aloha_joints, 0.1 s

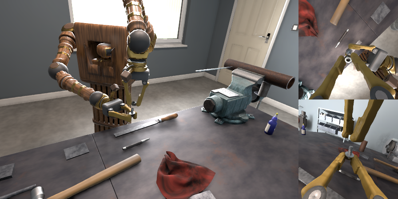R joints 61 -12 88 62 104 -15 -43, 485 324 100, 40 92 2, 92 -40 2, 15. L joints 144 -4 -22 101 27 -45 158, 480 334 164, 7 -3 -100, 21 -98 4, 16. Torso joints 344. Camera 1008 523 457, -87 -22 -45, -27 96 6
[2.514, -0.076, -0.387, 1.757, 0.476, -0.787, 2.751, 0.16, 1.072, -0.205, 1.537, 1.079, 1.823, -0.255, -0.746, 0.15, 0.344]

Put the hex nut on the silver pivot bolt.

[2.508, -0.079, -0.381, 1.757, 0.482, -0.780, 2.754, 0.10, 1.072, -0.205, 1.536, 1.077, 1.823, -0.255, -0.745, 0.00, 0.344]
